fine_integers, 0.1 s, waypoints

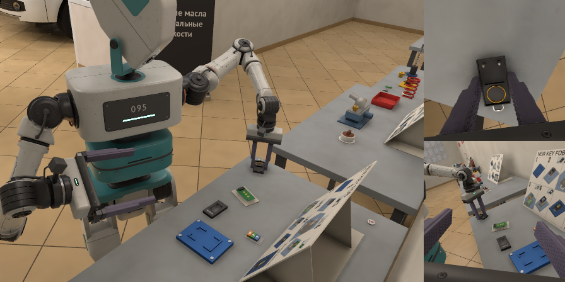R 382 -90 268, -9 98 -17, 90 0 -43, 128. L 203 458 16, 0 0 -100, -66 -75 0, 41. Base. Camera 1034 -312 788, -72 47 -52, 51 86 7
38215,-9034,26832,-14852,-10187,-7474,12800,20288,45758,1561,-29376,11116,1,4127,0,0,0

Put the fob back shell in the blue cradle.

38168,-9147,26862,-14833,-10195,-7471,12800,21537,43724,4300,-29380,11156,18,3643,2,-12,2
